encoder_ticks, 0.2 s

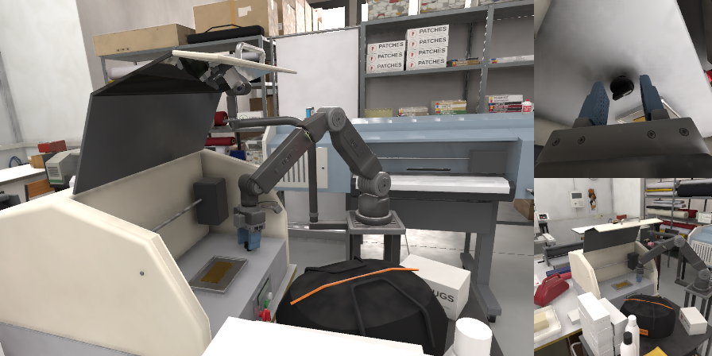R joints 51 34 92 1 48 170, 281 -414 29, 8 -7 -99, 66 75 0, 44. Camera 1161 -192 461, -95 -16 -25, -15 99 -6
2624,2440,3092,2064,2590,3979,44

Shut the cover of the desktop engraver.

2613,2417,3076,2046,2641,3966,41
